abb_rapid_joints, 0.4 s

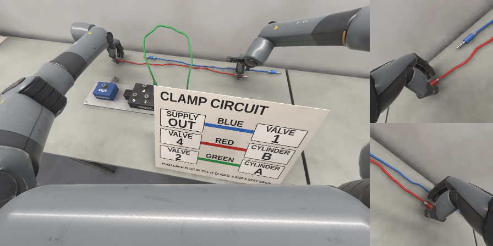R joints 91 56 -117 74 -109 34 -110, 679 -265 21, 1 -4 -100, 97 -23 2, 29, tips 17 24 123, 26 69 125, 6 69 124, -13 40 67. L joints 56 40 -48 45 63 -44 1, 782 345 25, 3 4 -100, -98 18 -3, 29, tips 17 -24 123, 26 -69 125, 6 -69 125, -13 -40 67. Torso joints 683. Base. Head 0 62. Camera 116 1 559, 47 0 -88, 0 -100 0
T_ROB_R: MoveAbsJ [91.5,56.4,-117.4,74.1,-108.9,34.1,-110.1], vmax, fine, tool0;
T_ROB_R: g_MoveTo 28.9;
T_ROB_R: Set_thumb [16.7,24.0,123.2];
T_ROB_R: Set_index [25.5,69.4,125.0];
T_ROB_R: Set_middle [5.6,69.2,124.4];
T_ROB_R: Set_ring [-13.1,40.0,66.7];
T_ROB_L: MoveAbsJ [56.4,39.9,-48.0,45.4,63.5,-43.7,0.9], vmax, fine, tool0;
T_ROB_L: g_MoveTo 29.1;
T_ROB_L: Set_thumb [16.9,-23.7,123.5];
T_ROB_L: Set_index [25.6,-69.5,124.6];
T_ROB_L: Set_middle [5.6,-69.1,124.7];
T_ROB_L: Set_ring [-13.1,-40.4,66.9];
Set_torso [683.1];
Set_base [0.0,0.0,0.0];
Set_head [0.0,61.9];

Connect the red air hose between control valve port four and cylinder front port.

T_ROB_R: MoveAbsJ [90.3,55.2,-117.4,72.9,-109.9,33.7,-109.0], vmax, fine, tool0;
T_ROB_R: g_MoveTo 29.0;
T_ROB_R: Set_thumb [16.8,23.8,123.2];
T_ROB_R: Set_index [25.6,69.5,125.4];
T_ROB_R: Set_middle [5.6,69.4,124.5];
T_ROB_R: Set_ring [-13.1,40.0,67.2];
T_ROB_L: MoveAbsJ [56.5,38.5,-48.1,42.9,63.8,-42.1,-0.4], vmax, fine, tool0;
T_ROB_L: g_MoveTo 29.3;
T_ROB_L: Set_thumb [16.9,-23.4,123.5];
T_ROB_L: Set_index [25.7,-69.9,124.6];
T_ROB_L: Set_middle [5.6,-69.5,124.8];
T_ROB_L: Set_ring [-13.2,-40.4,67.0];
